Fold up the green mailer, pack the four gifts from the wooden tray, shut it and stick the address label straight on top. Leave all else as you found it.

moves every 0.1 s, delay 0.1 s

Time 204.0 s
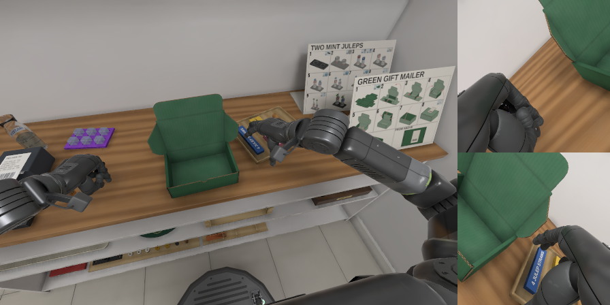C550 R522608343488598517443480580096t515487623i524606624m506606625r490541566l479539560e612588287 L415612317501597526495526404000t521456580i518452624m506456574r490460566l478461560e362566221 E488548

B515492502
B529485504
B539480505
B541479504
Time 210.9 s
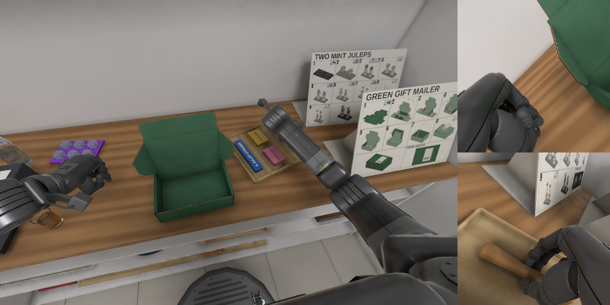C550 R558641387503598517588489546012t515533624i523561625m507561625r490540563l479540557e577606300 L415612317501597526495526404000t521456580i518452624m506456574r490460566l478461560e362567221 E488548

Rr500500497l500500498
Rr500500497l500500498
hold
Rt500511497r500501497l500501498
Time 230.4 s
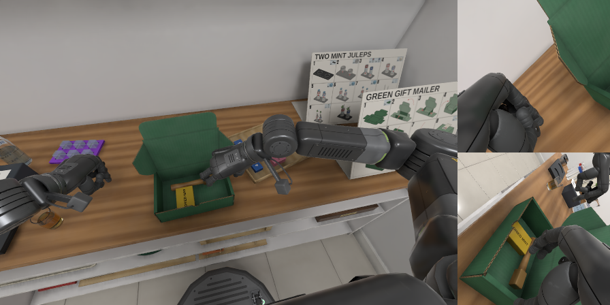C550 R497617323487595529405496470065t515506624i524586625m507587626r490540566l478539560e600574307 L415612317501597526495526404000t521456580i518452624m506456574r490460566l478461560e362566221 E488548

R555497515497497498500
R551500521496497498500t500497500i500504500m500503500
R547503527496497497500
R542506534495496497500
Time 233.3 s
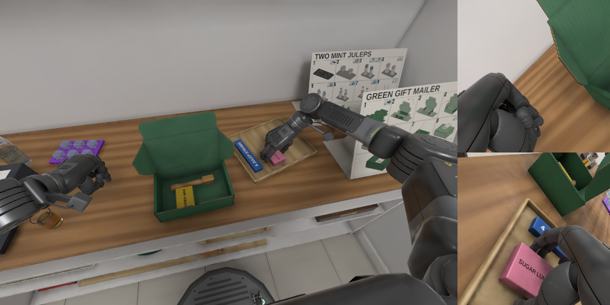C550 R543642364494599510412499453064t515507624i524586625m507586626r490540566l478539560e598577307 L415612317501597526495526404000t521456580i518452624m506456574r490460566l478461560e362566221 E488548

Rt500503500i499498500m500498499
Rt501518497i499493499m499493497r500500498l501501498
Rt503534492i498486497m499486495r500500497
Rt504540488i498480496m499481494r500500497l501500497
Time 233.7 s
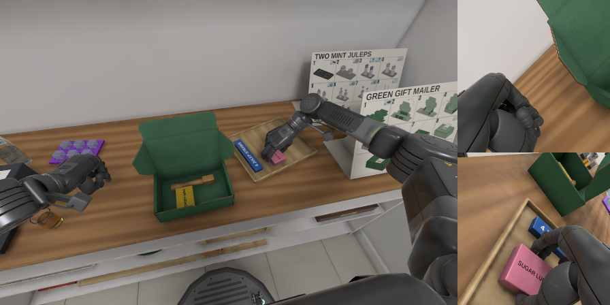C550 R543642364494599510412499453052t515513624i524580625m506580625r490540566l479539559e598577307 L415612317501597526495526404000t521456580i518452624m506456574r490460566l478461560e362566221 E488548

Rm500481495r500500497l501500498
Rt503541487i498477495m500478494r500500497l501500498
Rr500500497l500500498
Rr500500497l500500498
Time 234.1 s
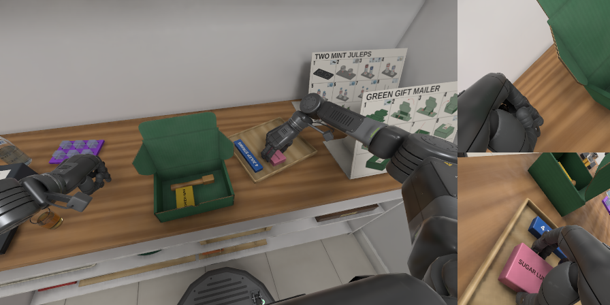C550 R543642364494599510412499453049t515515624i523579625m507580625r490540560l479540555e598577307 L415612317501597526495526404000t521456580i518452624m506456574r490460566l478461560e362566221 E488548

hold
Ri498478496m499479494r500501497l500501498
R500489499t503540488l500501498
R500471499
R499456497t503539488i499479496m500480494r500501499l500501499e511480498
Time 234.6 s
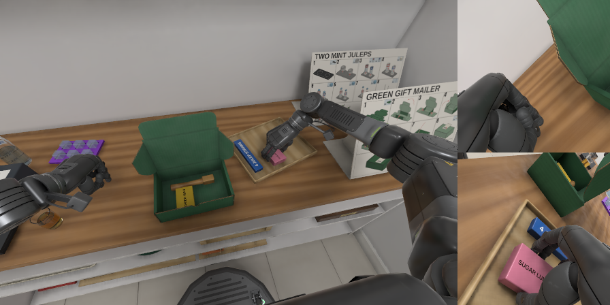C550 R543639363494599510412499453049t515515624i523579625m506579625r490541557l478541552e598577307 L415612317501597526495526404000t521456580i518452624m506456574r490460566l478461560e362566220 E488548

R497453492500501500500t503538489m500481495l500501499e513478497
R491461483500503500500t503537489i499480496r500501499
R484470473500505500500r499501499
R478479463500506500500t503536490i498481497m499481495
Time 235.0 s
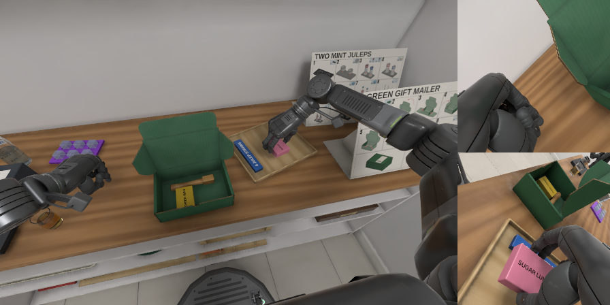C550 R540623359494599511411500455049t515515624i525579625m507580625r490542556l478542551e603569305 L415612317501597526495526404000t521456580i518452624m506456574r490460566l478461560e362566220 E488548

R473484455500507500500t503535490m499482495
R469489451500508500500
R467491451499508500500
R464493456499507501500
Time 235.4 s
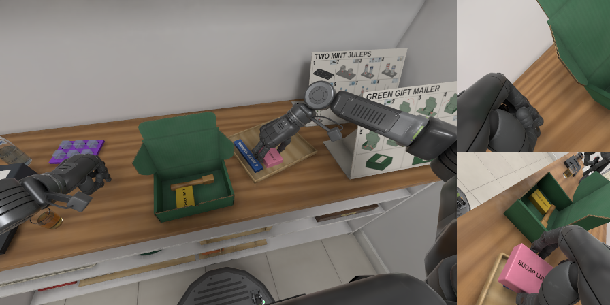C550 R528617340496599512406501465050t515515624i524579625m507580625r489542556l478542551e611567298 L415612317501597526495526404000t521456580i518452624m506456574r490460566l478461560e362566221 E488548

R460495463500506501500e494498506
R455498470500505501500
R449500475
R446503481499503500500
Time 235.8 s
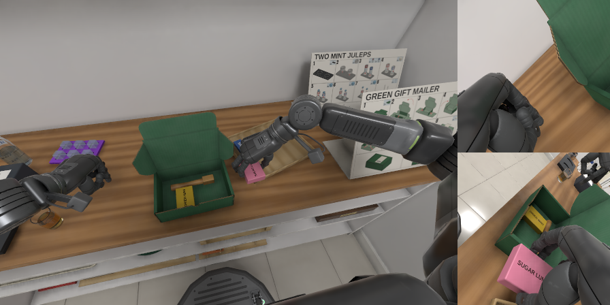C550 R513617329496599512404500471050t515515624i524579625m507580625r489542556l478542551e609567301 L415612317501597526495526404000t521456580i518452624m506456574r490460566l478461560e362567221 E488548

R443504486
R442504489500502500500e454507530
R441505489
R454503492501501501500
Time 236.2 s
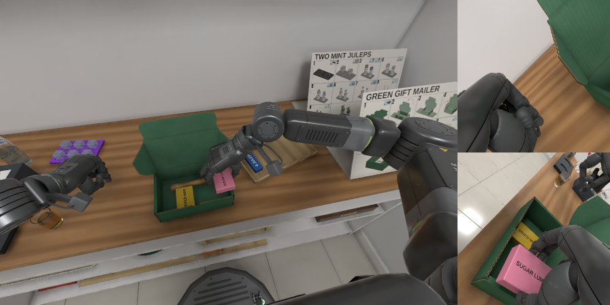C550 R491618323497599511403500474050t515515624i524579625m507580625r489542556l478542551e594571312 L415612317501597526495526404000t521456580i518452624m506456574r490460566l478461560e362567221 E488548

R475502495
R494500499
R502499499
hold
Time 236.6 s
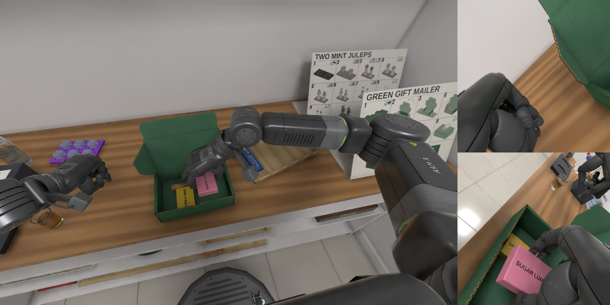C550 R482620321497599512403500474050t515515624i524579625m507580625r489542556l478542551e583572317 L415612317501597526495526404000t521456580i518452624m506456574r490460566l478461560e362567221 E488548

hold
hold
R501514500
R501529500
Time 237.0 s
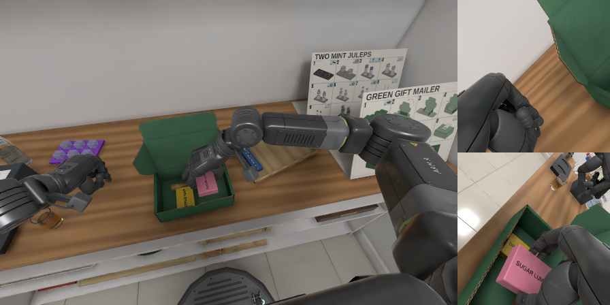C550 R482620321497599512403500474050t515515624i524579625m507580625r489542556l478542551e583572317 L415612317501597526495526404000t521456580i518452624m506456574r490460566l478461560e362567221 E488548

R501540500
R501538500
R501534499
R501528500
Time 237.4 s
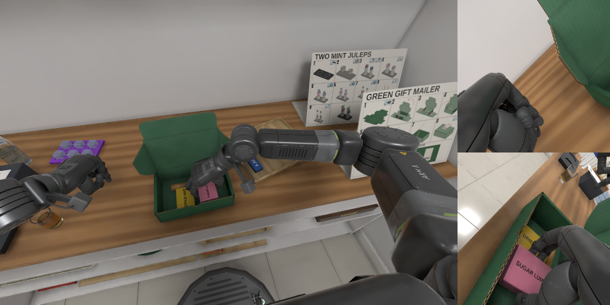C550 R482634321497599512403500474050t515515624i524579625m507580625r489542556l478542551e583579315 L415612317501597526495526404000t521456580i518452624m506456574r490460566l478461560e362567221 E488548

R500519504
R499512507t503527494i498486498m499487497
Rt501509499i499495499m500495499
R501503502t500499500i500501500m500501500
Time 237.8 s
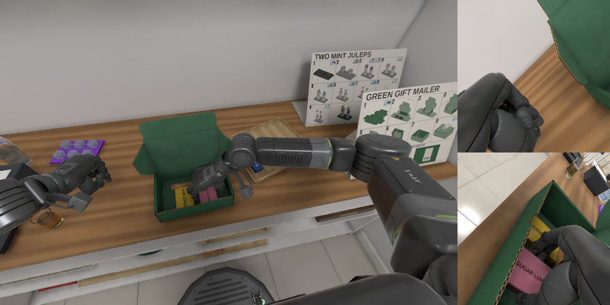C550 R481641323496599512403499474050t515514624i524579625m507579625r489542556l478542551e582583314 L415612317501596526495526404000t521456580i518452624m506456574r490460566l478461560e362567221 E488548

Rm500502500
Rt500499500i500502500m500502500
Rt500499500i500503500m500503500
Rt500495499i500506500m500506500r500499501l500499501
Rt500492499i500507500m500511500r501497503l500499504
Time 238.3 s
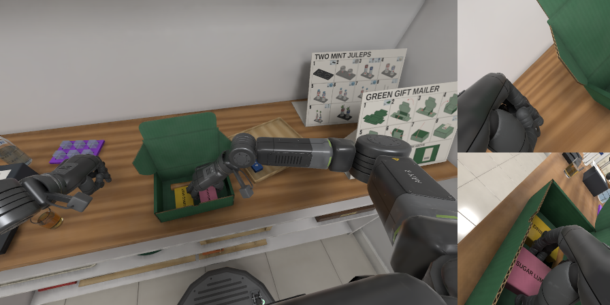C550 R481641323495599512403499474055t515511624i524582625m507581625r489542556l478542551e582584314 L415612317501597526495526404000t521456580i518452624m506456574r490460566l478461560e362567221 E488548

Rt500495500i500504500m499512501r500499506l500499503
Rt500499501i499500500m499509501r500499505l501499505
Ri500499500l501499504
Ri500499500m500502500r500500502l501499504
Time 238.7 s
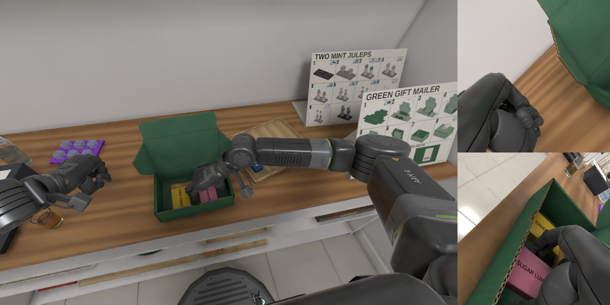C550 R481642323496599512403499474070t515505624i524587625m506594626r490540562l478540556e582584314 L415612317501597526495526404000t521456580i518452624m506456574r490460566l478461560e362567221 E488548

Rt500501500m501500500r500500502l500500502
Rr500500502
Rm500498500r500500502
R501500500
R501490500m500497500r500500501e500492503
R501473500m501497500e502484506
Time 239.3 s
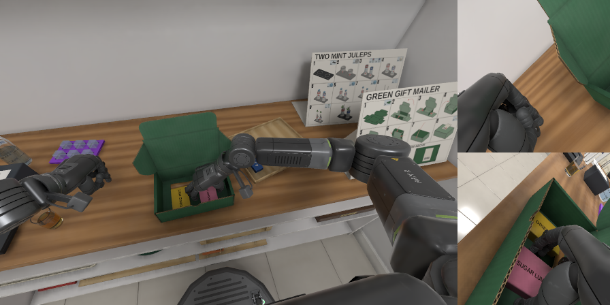C550 R481642323496599512403499474068t515506625i524587625m506593625r490540565l478539559e582584314 L415612317501597526495526404000t521456580i518452624m506456574r490460566l478461560e362567221 E488548

R502459500m500497500
R506456500m500497500
R513460501499499500500m500497500
R523467502498499500500
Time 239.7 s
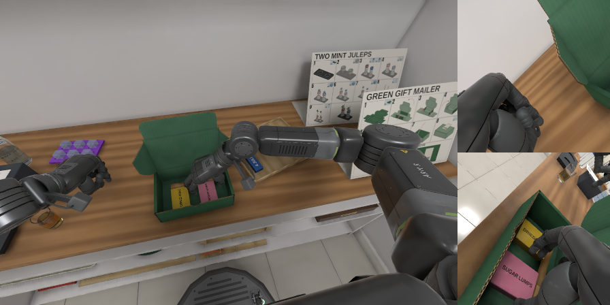C550 R482629323497599512403500474066t515507625i524587625m506589626r490540566l478539559e583577316 L415612317501597526495526404000t521456580i518452624m506456574r490460566l478461560e362566221 E488548

R535475503497498500500
R546483505497497500500m500499500
R552488506497496500500
R554492506496496499500
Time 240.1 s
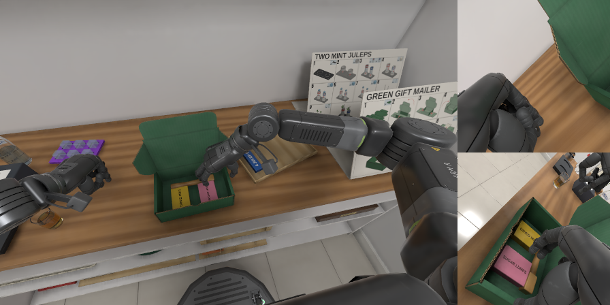C550 R494619324496599509404499472065t515507625i524587625m506587626r490540566l478539559e594571312 L415612317501596526495526404000t521456580i518452624m506456574r490460566l478461560e362566221 E488548

R550494509496496499500e530490479
R544496515496496500500e521491484
R535499522496496500500t500505500i500495500m500494500
R525503528495496499500t500510500i500489500m500489500
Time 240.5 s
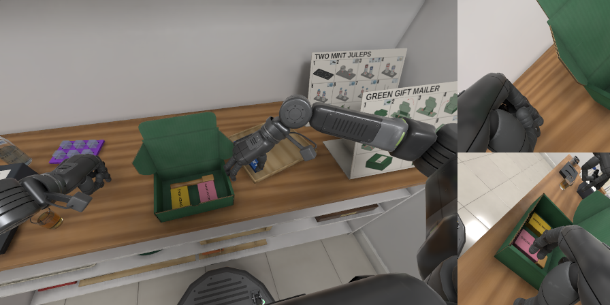C550 R513616328496600505406498467065t515507625i524587625m506587626r490540566l478539559e606568304 L415612317501596526495526404000t521456580i518452624m506456574r490460566l478461560e362566221 E488548

R514507535495495499500t500504500i500498500m500498500
R504509541495495499500t501517498i499492499m500492498r500501498l501500499
R498511546495495499500t500502500i500497500m500497500r500500501l501500500
R495512548495495499500t500501500i500498500m500498500r500500501
